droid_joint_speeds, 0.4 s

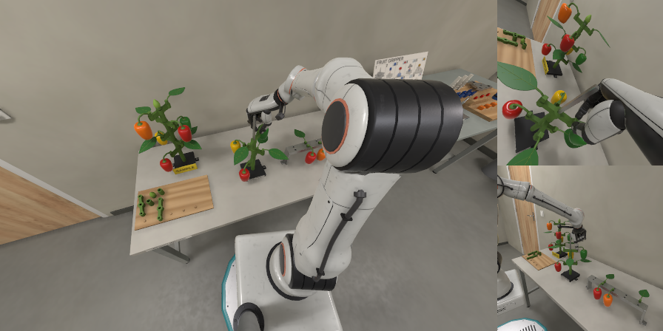R joints 8 8 107 27 58 -106, 617 44 277, 10 -5 -99, 56 83 2, 0, tips 22 53 175, 23 80 177, 9 64 89, -14 61 79, -31 59 72. Torso joints 463. Base. Camera 15 149 801, 60 -6 -80, -9 -100 0

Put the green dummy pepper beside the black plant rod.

[0.00, 0.00, 0.00, 0.00, 0.00, 0.00, 0.98, -0.001, -0.023, 0.005, -0.003, 0.024, 0.006, 0.000, 0.000, 0.000, 0.000, 0.000, 0.000, 0.000, 0.000, 0.000, 0.000, 0.000, 0.000, 0.000]
